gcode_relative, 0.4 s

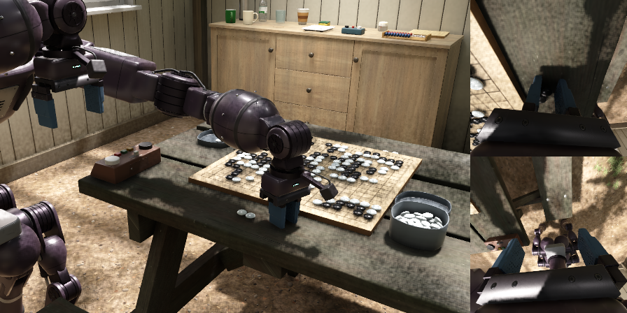R 650 -27 256, 0 0 -100, 0 -100 0, 94. L 958 228 14, -1 -2 -100, -33 -94 2, 26. Camera 1338 -559 512, -50 78 -38, 84 54 1

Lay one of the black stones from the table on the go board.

T2 G91 G1 X0.0 Y-0.2 Z-1.3 A0.0 B0.0 C0.0 S17.9
